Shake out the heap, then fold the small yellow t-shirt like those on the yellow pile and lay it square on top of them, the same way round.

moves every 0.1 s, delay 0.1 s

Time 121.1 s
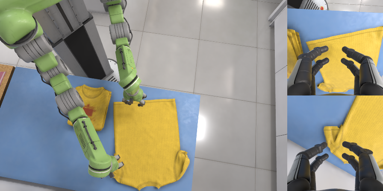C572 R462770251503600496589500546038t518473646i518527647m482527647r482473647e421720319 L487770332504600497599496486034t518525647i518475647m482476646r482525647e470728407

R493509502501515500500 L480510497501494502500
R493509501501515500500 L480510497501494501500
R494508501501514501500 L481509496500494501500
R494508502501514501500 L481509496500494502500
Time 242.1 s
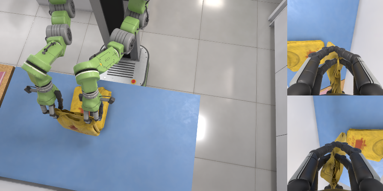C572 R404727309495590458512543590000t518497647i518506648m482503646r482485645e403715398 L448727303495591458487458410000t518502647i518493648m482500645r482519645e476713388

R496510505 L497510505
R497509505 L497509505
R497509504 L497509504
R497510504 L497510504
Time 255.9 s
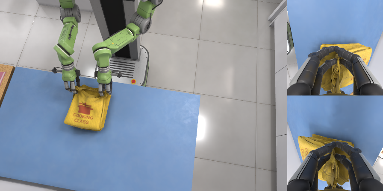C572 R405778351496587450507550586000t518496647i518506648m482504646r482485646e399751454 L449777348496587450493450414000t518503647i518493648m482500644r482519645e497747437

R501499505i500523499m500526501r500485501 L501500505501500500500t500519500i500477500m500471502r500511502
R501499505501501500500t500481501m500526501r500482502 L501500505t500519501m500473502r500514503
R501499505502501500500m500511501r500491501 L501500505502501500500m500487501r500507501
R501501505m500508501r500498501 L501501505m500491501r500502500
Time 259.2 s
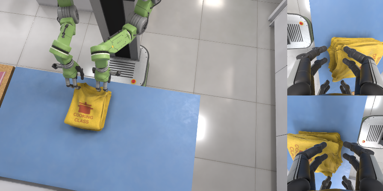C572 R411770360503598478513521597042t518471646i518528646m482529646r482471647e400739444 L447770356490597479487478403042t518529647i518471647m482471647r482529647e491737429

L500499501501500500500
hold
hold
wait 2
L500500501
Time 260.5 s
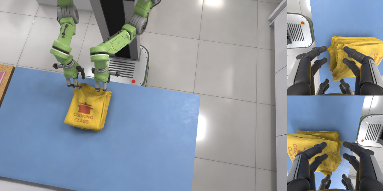C572 R412770360503598479514521597042t518471646i518528646m482529646r482471647e400739444 L446770356490598480487479403042t518529647i518471647m482471647r482529647e491737428

R503508502 L500507499
R503508501500500499500 L499508499
R502508502 L499508499
R502509502 L500508499
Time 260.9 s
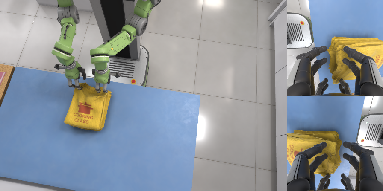C572 R413773361504598479514520597042t518471646i518528646m482529646r482471647e400741445 L446774355490598481486479403042t518529647i518471647m482471647r482529647e491739428

R502508502 L500507500
R502506502 L500506501
R501504501 L500505501
R500505502 L500505502
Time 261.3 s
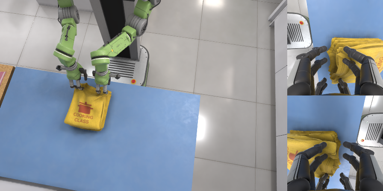C572 R414777361504598479514520597042t518471646i518528646m482529646r482471647e400742446 L446777355490598480487479403042t518529647i518471647m482471647r482529647e491740429

R500505502 L500505502
R500505501 L500505501
R500504501 L500503501
Re500504501 Lr500499500
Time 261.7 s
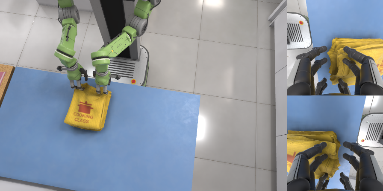C572 R414779361504598479514521597042t518471646i518528646m482529646r482471646e400743446 L446779355490598480487479403042t518529647i518471647m482471647r482530647e492741429

R500501502500500500500 L501501501
R500501501
Rr500501500
hold
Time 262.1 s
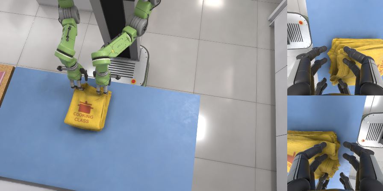C572 R414779361504597478514521597042t518471647i518528646m482529646r482471647e400744447 L446779355490597480487479403042t518529647i518471647m482471647r482529647e492741429

hold
Rt500500501r500501501 Lr500498500
L500501500
hold
hold
R500501501 L500501501
hold
hold
R500501501
Lt500501500
Rt500500499r500500499
Lt500501499
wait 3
R500497501 L500498501i500502499m500502499r500497499
R500494501 L500495501501501500500t500497500i500507498m500508498r500493498
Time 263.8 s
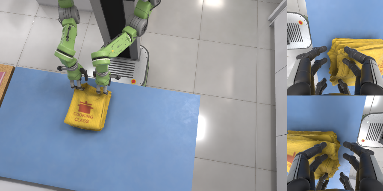C572 R414779361504597478514521597042t518471646i518528646m482529646r482471646e400744446 L446779355490597480487479403042t518530646i518471647m482471647r482529647e492741429

R501493501 L500493500t500493499i500512497m500513497r500488497
R501492501 L500492500t500492498i500512497m500512497r500488497
R500491501 L500492501t500495499i500507499m500507499r500493499
R500491501 L500491501t500498501i500502501m500501501r500498501
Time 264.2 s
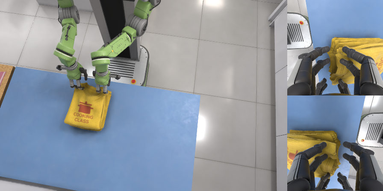C572 R414776361504598478514521597042t518471646i518528646m482529646r482471646e400742446 L446776355490598481486480403024t518523644i518482644m482483644r482518644e491740428

R499489501 L501488501t500505502i500489503m500489503r500511503
R498486501 L502486501t500507502i500488503m500488503r500512503
R497484501 L502485500m500490501
R497484501 L502484500m500495500
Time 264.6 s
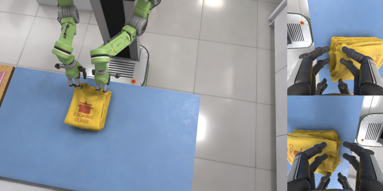C572 R413770361504598478514521597042t518471646i518528646m482529646r482471646e400740445 L446771355490598481486480403037t518527646i518474647m482474647r482526647e491737427

R497485501 L501484501i500498500r500502500
R498486502 L501486501
R499491501 L501491501
hold
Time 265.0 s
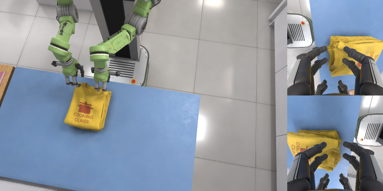C572 R412764362504598478514521597042t518471646i518528646m482529646r482471646e400737444 L447765355490598481486480403041t518529647i518471647m482471646r482529647e490734427

R500499501
hold
R500499499t500496500i500504500m500503500r500496500 L499499499t500503500i500497500m500497500r500503500
R499499491502500500500t500491500i500510500m500509500r500491500 L498499492501500500500t500508500i500492500m500492500r500508500
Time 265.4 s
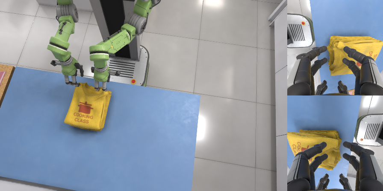C572 R412764361504598479514521597043t518470646i518529646m482529646r482471646e400737443 L447764354490598481486480403042t518529647i518471647m482471646r482529647e490734426

R498499483503500500500t500486500i500515500m500514500r500486500 L497499484503500500500t500513500i500487500m500487500r500513500
R497499478503500499500t500485500i500516500m500516500r500484500 L496498479503500500500t500516500i500484500m500484500r500516500
R497499477503500499500 L496498478503500500500
R497498478502500499500i500506500r500494500 L495498480503500500500
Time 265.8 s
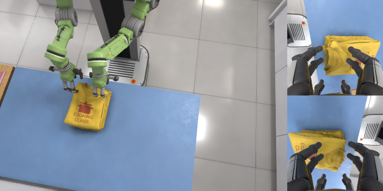C572 R410764352505599484514515598075t518454646i518545646m482545647r482455646e401733433 L445764346490599486486485402074t518546647i518456647m482455647r482545647e486731417

R497498480502500499500 L496497481502500500500
R497498480502500499500 L496497481502500500500
R498498479502500500500 L496498480502500501500
R498499478502500500500 L496498480502500501500
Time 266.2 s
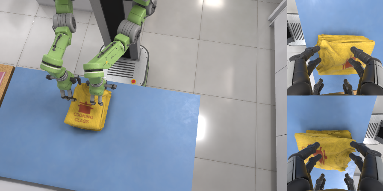C572 R409763343506599488514511598079t518453646i518547646m482547646r482453646e401730422 L443764337490599491486489402078t518547647i518453647m482453646r482547647e482728408

R497499478502500499500 L496498480502500500500
R497499481502500499500 L496499481502500500500
R498500483502500499500 L496501483502500500500
R498501484 L497501484502500501500
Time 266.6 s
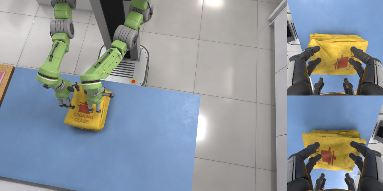C572 R408764334508599493514506599079t518453646i518547646m482547646r482453646e401726412 L441764328491599495485494401078t518547647i518453647m482453646r482547647e478724398

R498501484501500499500 L497501485501500501500
R498501484502500499500 L497501485501500500500
R498501484 L497501484502500500500
R498502484501501500500 L497501483502500501500
